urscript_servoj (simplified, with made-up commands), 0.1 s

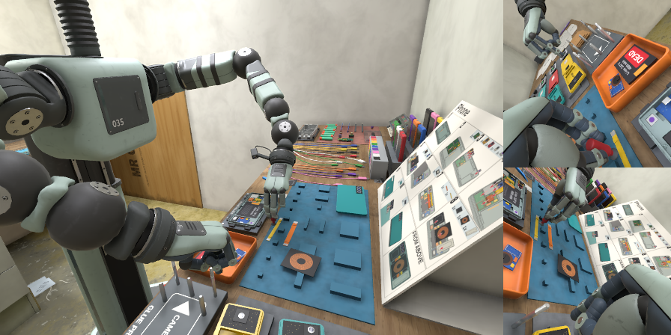R joints 140 56 2 120 -8 -2 -87, 462 -245 94, 15 15 -98, 69 69 21, 0, tips 18 37 68, 15 39 104, 5 36 63, -9 34 56. L joints 102 21 49 88 9 -23 -98, 497 -9 53, 2 -12 -99, -1 99 -12, 5, tips 12 -30 105, 20 -48 105, 5 -48 105, -9 -36 47. Torso joints 719. Base. Camera 614 -508 381, -29 88 -38, 95 29 -6
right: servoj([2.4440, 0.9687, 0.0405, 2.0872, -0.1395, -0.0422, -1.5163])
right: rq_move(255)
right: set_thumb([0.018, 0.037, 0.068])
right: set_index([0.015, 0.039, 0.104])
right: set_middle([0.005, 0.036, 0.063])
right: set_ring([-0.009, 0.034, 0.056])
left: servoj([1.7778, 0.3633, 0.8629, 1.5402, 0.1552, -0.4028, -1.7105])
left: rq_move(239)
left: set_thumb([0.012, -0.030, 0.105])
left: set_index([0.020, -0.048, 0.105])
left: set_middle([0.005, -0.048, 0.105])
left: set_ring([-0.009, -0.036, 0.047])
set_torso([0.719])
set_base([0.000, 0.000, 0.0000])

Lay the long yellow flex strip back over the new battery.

right: set_index([0.015, 0.040, 0.105])
right: set_ring([-0.009, 0.033, 0.057])
left: servoj([1.7492, 0.3504, 0.8579, 1.5116, 0.1457, -0.4039, -1.7099])
left: rq_move(255)
left: set_thumb([0.014, -0.039, 0.103])
left: set_index([0.019, -0.042, 0.103])
left: set_middle([0.005, -0.044, 0.104])
set_base([0.000, 0.000, -0.0004])
